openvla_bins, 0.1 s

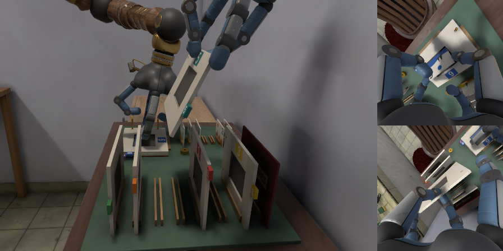R 23 -123 447, -46 85 25, 88 40 27, 0, tips 0 -10 178, 116 0 177, 0 9 179, -116 0 177. L -120 2 774, -26 92 27, -14 -32 94, 85, tips 0 51 179, 34 0 132, 0 -53 180, -35 0 132. Base. Camera 1217, 5 -94 -34

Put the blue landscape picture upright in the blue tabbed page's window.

128 128 128 128 128 128 0 128 128 128 128 128 128 128 128 128 128 128 128 129 132 129 129 130 121 92 128 128 128 128 128 128 128 128 128 128 128 128 128 128 128
